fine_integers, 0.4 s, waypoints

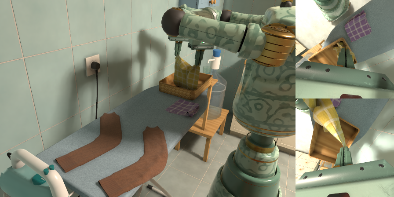R 510 -118 1099, 6 0 -100, 79 61 4, 2. L 355 -22 1098, 5 -2 -100, 71 70 2, 2. Base. Camera 18 1008 1416, 46 -77 -44, -85 -52 3
51040,-11817,109937,13541,27729,345,214,35529,-2228,109791,11928,28416,-10,227,0,0,0

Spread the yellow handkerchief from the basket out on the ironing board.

45350,-7669,113955,17284,25249,712,513,34613,8600,113730,18795,24169,638,587,20,11,-4
